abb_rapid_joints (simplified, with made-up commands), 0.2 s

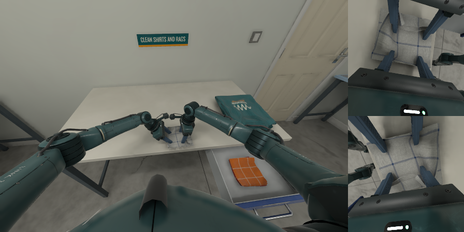R joints 53 21 -64 68 64 -80 -51, 532 -109 819, 0 19 -98, 100 0 0, 72. L joints 63 13 -88 56 103 -50 -62, 533 -34 819, -1 -59 -80, -100 1 0, 60. Torso joints 447. Base. Head -7 43. Camera 111 -10 1381, 73 -9 -68, -12 -99 0
T_ROB_R: MoveAbsJ [53.4,21.4,-63.9,67.7,63.5,-79.7,-51.3], v10, fine, tool0;
T_ROB_R: g_MoveTo 72.0;
T_ROB_L: MoveAbsJ [63.1,13.1,-88.0,56.2,103.2,-49.7,-61.7], v10, fine, tool0;
T_ROB_L: g_MoveTo 59.8;
Set_torso [447.3];
Set_base [0.0,0.0,0.0];
Set_head [-6.9,42.9];

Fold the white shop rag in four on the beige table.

T_ROB_R: MoveAbsJ [54.0,21.6,-64.6,66.9,62.7,-80.4,-51.5], v60, fine, tool0;
T_ROB_R: g_MoveTo 75.5;
T_ROB_L: MoveAbsJ [62.8,12.5,-88.0,55.2,103.5,-50.2,-62.1], v20, fine, tool0;
T_ROB_L: g_MoveTo 59.9;
Set_base [0.1,0.0,0.0];
